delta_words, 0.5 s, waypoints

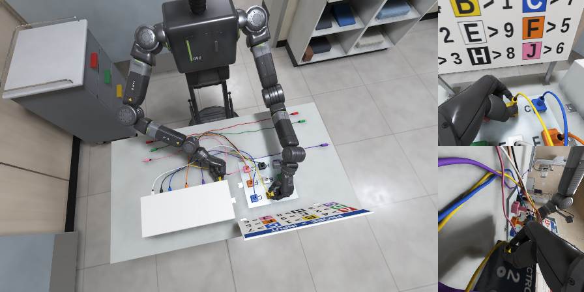R -37 955 199, 16 55 -82, 98 0 19, 2, tips 16 33 125, 16 55 127, 7 45 63, -10 43 56, -22 42 51. L 201 939 122, -51 84 -19, -36 0 93, 1, tips 15 -36 124, 16 -60 125, 6 -45 62, -11 -43 56, -22 -42 51. Base. Camera 1003, -4 93 36, 100 5 0

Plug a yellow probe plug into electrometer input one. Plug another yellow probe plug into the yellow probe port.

R near 6 tipaway 0 close 2t502524491i505476490m500499502r500500501l500500500 L right 2 down 2 tipaway 0 close 1t500487496i502512496m500500500r500500500l500500500 B500500501
